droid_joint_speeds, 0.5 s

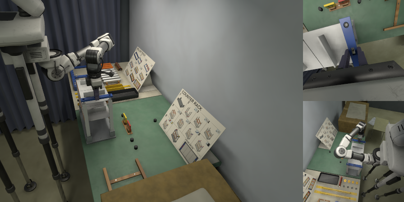R joints -18 108 69 131 62 93 -117, 435 -259 316, -1 1 -100, 1 -100 -1, 23. Torso joints 677. Base. Camera 310 -1211 908, 36 76 -55, 92 -39 6

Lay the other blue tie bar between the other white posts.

[0.00, -0.02, 0.06, 0.03, 0.05, -0.04, -0.01, 1.00, 0.000, 0.000, 0.000, 0.000]
